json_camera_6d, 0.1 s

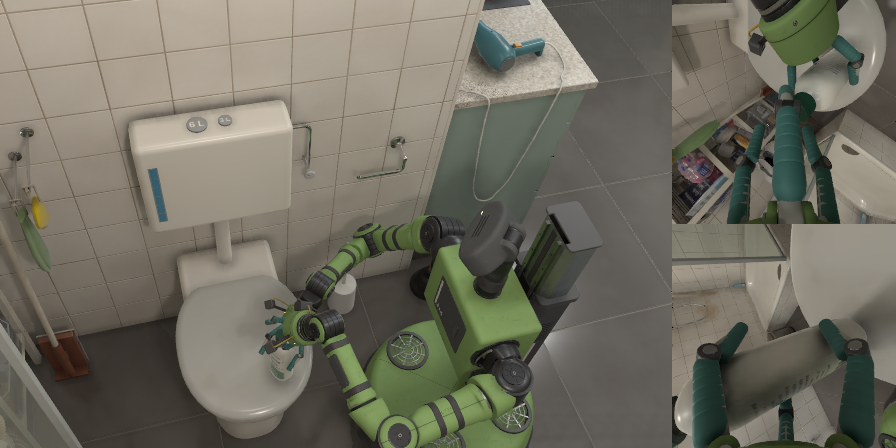R -165 357 1869, -54 84 -4, -21 -8 97, 88. L -142 267 1760, -53 17 83, 71 62 33, 58. Camera 1846, 7 -59 -80
{"right": {"position": [-0.165, 0.357, 1.869], "rotation": [-0.817, -0.534, -0.218, -0.206, -0.083, 0.975], "gripper": 0.088}, "left": {"position": [-0.142, 0.267, 1.760], "rotation": [0.459, -0.766, 0.449, 0.712, 0.620, 0.330], "gripper": 0.058}}

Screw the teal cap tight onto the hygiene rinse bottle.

{"right": {"position": [-0.165, 0.357, 1.869], "rotation": [-0.818, -0.533, -0.217, -0.206, -0.082, 0.975], "gripper": 0.067}, "left": {"position": [-0.138, 0.271, 1.764], "rotation": [0.103, -0.882, 0.459, 0.947, 0.229, 0.227], "gripper": 0.058}}
